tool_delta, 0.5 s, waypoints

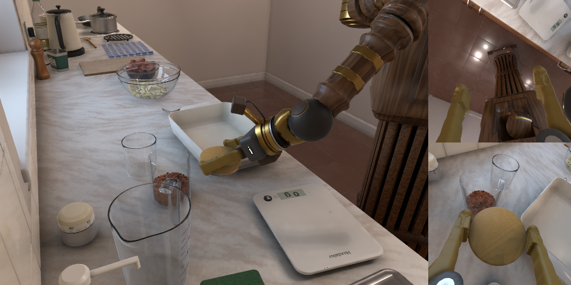R 12 361 603, -71 57 41, 49 0 87, 85. L 465 48 511, 1 100 0, -94 1 34, 100. Camera 469, 0 48 88, 100 0 0

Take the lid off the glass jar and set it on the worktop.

R422470528499499500490 L500499500500500500500
